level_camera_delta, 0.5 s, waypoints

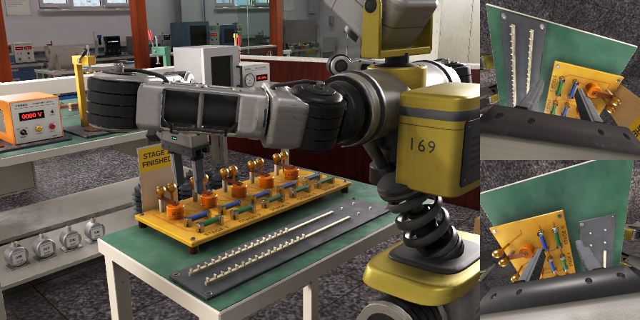R 255 331 1371, -5 100 -4, 67 0 -74, 60. L -121 331 1030, 4 100 5, -67 -1 74, 60. Base. Camera 483, -1 27 96, 100 3 0

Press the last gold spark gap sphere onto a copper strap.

R545503468504500495500 L482504411494501505500 B500500500
